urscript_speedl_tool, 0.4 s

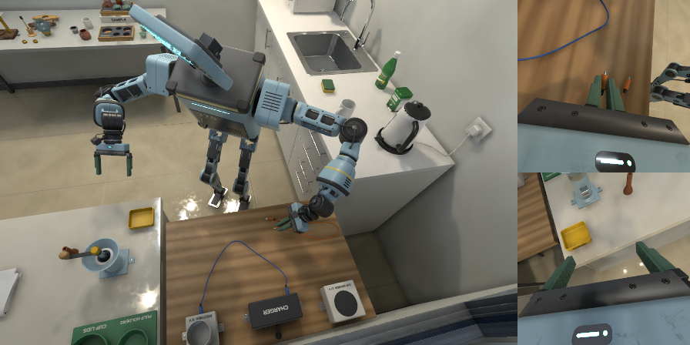R -535 891 579, -1 70 -71, -100 -1 1, 110. L 159 980 399, -64 76 -11, -17 0 99, 10. Base. Camera 1044, 6 82 56, 100 -7 0

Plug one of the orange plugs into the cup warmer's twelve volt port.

speedl(in_tool([0.000, 0.000, 0.000, 0.00, 0.00, 0.00]), a=5) # right
rq_move(0) # right
speedl(in_tool([-0.042, -0.068, -0.056, 0.48, 0.00, -0.56]), a=5) # left
rq_move(255) # left
set_base([0.000, 0.000, 0.000])
